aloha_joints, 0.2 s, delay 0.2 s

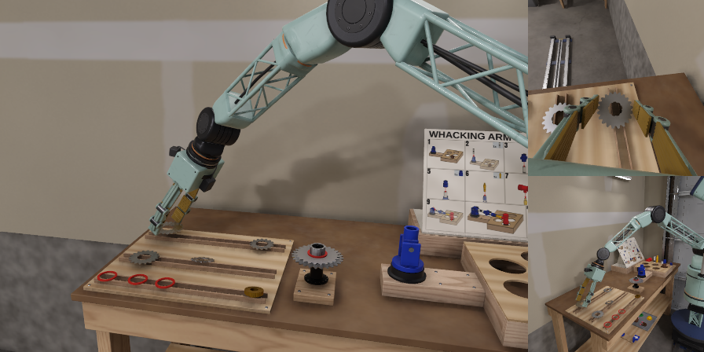R joints -59 57 70 20 23 149, 591 1006 61, 16 51 -84, 96 -29 0, 85. Torso joints 37. Base. Camera -468 508 519, 94 19 -27, 20 -98 1
[-1.023, 0.997, 1.214, 0.354, 0.399, 2.596, 0.49, 0.037, 0.000, 0.000, 0.000]

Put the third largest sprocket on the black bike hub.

[-0.991, 0.855, 1.455, 0.575, 0.356, 2.276, 0.43, 0.037, 0.000, 0.000, 0.000]
